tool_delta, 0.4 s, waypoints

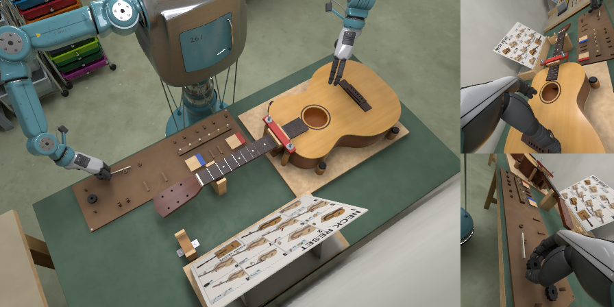R -441 1049 444, 0 100 0, 97 0 -24, 22, tips 15 28 124, 24 64 125, 6 65 125. L 352 860 752, 0 100 0, 23 0 97, 96, tips 15 12 123, 21 -106 124, 4 -106 125. Base. Camera 1089, 0 89 45, 100 0 0

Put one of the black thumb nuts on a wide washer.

R547639456499500487485t502519494i498490497m500491496 L500500500 B500500500
